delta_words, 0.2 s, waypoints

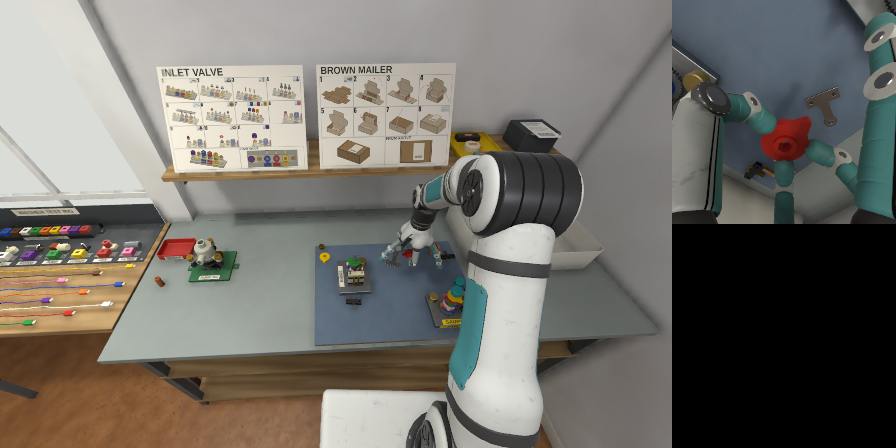R 251 710 563, 0 100 0, 15 0 99, 35, tips 0 -24 132, 96 -31 142, 16 22 132, -15 22 132, -93 -30 144. Base. Camera 857, 0 71 71, 100 0 0

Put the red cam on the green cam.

R left 33 up 10 away 2 cw 20 close 15t500504497i496502502m498497498r502497498l503501501 B500500500
